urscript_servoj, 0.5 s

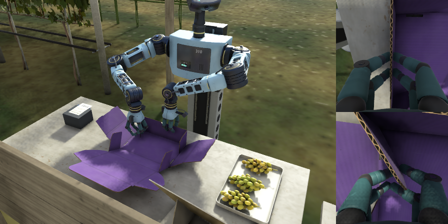R joints 68 40 -84 99 70 -82 -36, 477 -145 42, 6 1 -100, -9 100 1, 0, tips 16 5 124, 19 20 129, -19 3 123, -19 -10 126. L joints 97 17 -113 104 91 -68 -95, 394 13 67, 1 0 -100, 100 0 1, 0, tips 18 7 129, 19 -6 130, -19 -6 130, -19 6 131. Torso joints 694. Base. Camera 1341 543 856, -73 -42 -53, -49 87 -1
servoj([1.1914, 0.7005, -1.4696, 1.7271, 1.2150, -1.4311, -0.6294]) # right
rq_move(255) # right
set_thumb([0.016, 0.005, 0.124]) # right
set_index([0.019, 0.020, 0.129]) # right
set_middle([-0.019, 0.003, 0.123]) # right
set_ring([-0.019, -0.010, 0.126]) # right
servoj([1.6881, 0.3029, -1.9788, 1.8180, 1.5832, -1.1782, -1.6525]) # left
rq_move(255) # left
set_thumb([0.018, 0.007, 0.129]) # left
set_index([0.019, -0.006, 0.130]) # left
set_middle([-0.019, -0.006, 0.130]) # left
set_ring([-0.019, 0.006, 0.131]) # left
set_torso([0.694])
set_base([0.000, 0.000, 0.0000])

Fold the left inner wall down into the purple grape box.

servoj([1.2235, 0.7368, -1.4168, 1.6373, 1.3080, -1.4970, -0.6644]) # right
rq_move(140) # right
set_thumb([0.018, -0.029, 0.130]) # right
set_index([0.019, 0.036, 0.131]) # right
set_middle([-0.019, 0.029, 0.130]) # right
set_ring([-0.019, -0.030, 0.130]) # right
servoj([1.6791, 0.2975, -1.9811, 1.7954, 1.5863, -1.1782, -1.6708]) # left
set_thumb([0.018, -0.016, 0.115]) # left
set_index([0.019, 0.030, 0.099]) # left
set_middle([-0.019, 0.031, 0.099]) # left
set_ring([-0.019, -0.034, 0.097]) # left
